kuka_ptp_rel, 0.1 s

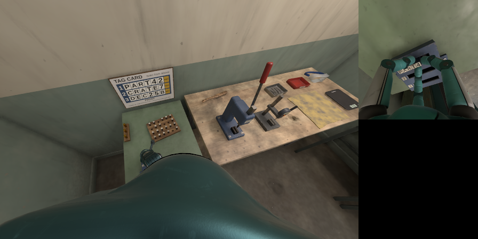R joints -46 -16 115 8 -59 166, 265 205 49, 3 0 -100, -53 -85 -1, 16, tips 0 -17 152, 13 8 152, -15 8 152. Torso joints 827. Base. Camera 99 9 858, 53 7 -84, 12 -99 0

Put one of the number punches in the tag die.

PTP_REL {A1 -0.02, A2 -0.01, A3 0.53, A4 -0.06, A5 -0.51, A6 0.11}
GRIP(18.9)
SET_middle({middle_x -0.7, middle_y 1.0, middle_z 0.0})
